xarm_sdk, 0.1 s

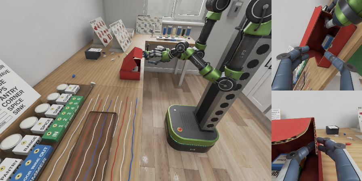R 659 -101 115, 100 5 -3, 5 -100 3, 0, tips 0 -8 145, 12 7 146, -12 9 144. L 530 28 138, 97 -4 -22, -22 -37 -90, 40, tips 0 29 145, 12 -28 146, -12 -28 146. Base. Camera 581 891 506, 4 -79 -62, -100 -8 4
right.set_servo_cartesian([659.0, -100.7, 114.6, 134.9, -87.2, 48.0])
right.set_gripper_position(0)
right.move_thumb(0.0, -8.3, 144.8)
right.move_index(11.5, 7.1, 146.2)
right.move_middle(-11.5, 9.4, 143.9)
left.set_servo_cartesian([530.4, 28.2, 138.5, -103.8, -21.7, -87.0])
left.set_gripper_position(270)
left.move_thumb(0.0, 29.0, 145.3)
left.move_index(11.5, -28.4, 146.5)
left.move_middle(-11.5, -28.0, 146.4)
base.move(0.0, 0.0, 0.0)

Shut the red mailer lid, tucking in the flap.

right.set_servo_cartesian([659.0, -100.1, 113.7, 133.2, -87.0, 49.8])
right.move_thumb(0.0, -3.4, 142.9)
right.move_index(11.5, -6.2, 139.4)
right.move_middle(-11.5, 9.1, 143.9)
left.set_servo_cartesian([552.4, 4.4, 173.3, -105.6, -1.2, -88.7])
left.set_gripper_position(271)
left.move_thumb(0.0, 29.2, 145.1)
left.move_index(11.5, -28.3, 146.5)
left.move_middle(-11.5, -28.3, 146.3)
